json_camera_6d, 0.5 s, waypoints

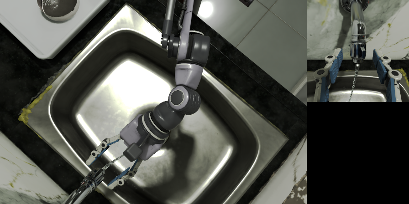R -104 146 712, -69 63 36, -68 -73 -2, 56. Camera 1965, -1 -14 -99
{"arm": {"position": [-0.104, 0.146, 0.712], "rotation": [-0.250, 0.260, -0.933, -0.680, -0.733, -0.022], "gripper": 0.056}}

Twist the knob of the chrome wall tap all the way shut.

{"arm": {"position": [-0.129, 0.167, 0.724], "rotation": [-0.240, 0.253, -0.937, -0.677, -0.736, -0.025], "gripper": 0.056}}
